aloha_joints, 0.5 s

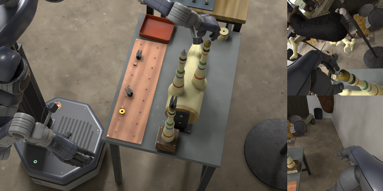R joints 100 42 -48 133 67 -100 41, 351 -337 442, 25 43 -87, 87 -50 0, 96, tips 15 -12 123, 21 106 124, 4 106 125, -13 107 122, -28 104 102. L joints 16 89 -67 55 35 -92 60, 698 199 477, 5 10 -99, -84 -54 -9, 29, tips 16 -24 125, 23 -68 125, 6 -68 125, -10 -40 66, -22 -39 60. Torso joints 679. Base. Camera 685 -825 1847, -11 46 -88, 97 25 1
[0.286, 1.547, -1.163, 0.953, 0.608, -1.600, 1.049, 0.30, 0.016, -0.024, 0.125, 0.023, -0.068, 0.125, 0.006, -0.068, 0.125, -0.010, -0.040, 0.066, -0.022, -0.039, 0.060, 1.742, 0.738, -0.837, 2.313, 1.175, -1.748, 0.721, 1.00, 0.015, -0.012, 0.123, 0.021, 0.106, 0.124, 0.004, 0.106, 0.125, -0.013, 0.107, 0.122, -0.028, 0.104, 0.102, 0.679, 0.000, 0.000, 0.000]

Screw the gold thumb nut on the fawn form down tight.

[0.163, 1.569, -1.160, 0.799, 0.589, -1.563, 1.041, 0.29, 0.015, -0.026, 0.124, 0.023, -0.068, 0.125, 0.006, -0.068, 0.125, -0.010, -0.040, 0.066, -0.021, -0.039, 0.060, 1.742, 0.740, -0.836, 2.316, 1.176, -1.749, 0.724, 1.00, 0.015, -0.012, 0.123, 0.021, 0.106, 0.124, 0.004, 0.106, 0.125, -0.013, 0.107, 0.122, -0.028, 0.104, 0.102, 0.679, 0.000, 0.000, 0.000]
